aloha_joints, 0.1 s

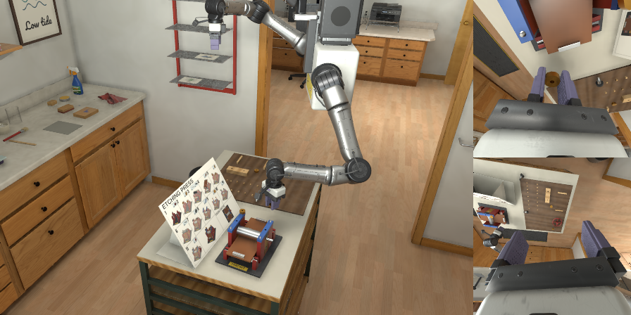R joints 122 21 -99 79 -62 98 -123, 544 -87 699, 0 0 -100, 0 -100 0, 94. L joints -27 34 20 116 39 -95 39, 258 474 175, 1 -1 -100, 64 -77 1, 24. Torso joints 748. Base. Camera 345 1841 1195, 4 -86 -50, -100 -5 1
[-0.464, 0.594, 0.346, 2.022, 0.684, -1.661, 0.686, 0.26, 2.124, 0.372, -1.732, 1.382, -1.074, 1.714, -2.139, 1.00, 0.748, 0.000, 0.000, 0.000]

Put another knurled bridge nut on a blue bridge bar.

[-0.434, 0.615, 0.433, 1.929, 0.712, -1.676, 0.723, 0.00, 2.125, 0.372, -1.732, 1.381, -1.074, 1.714, -2.139, 1.00, 0.748, 0.000, 0.000, 0.000]
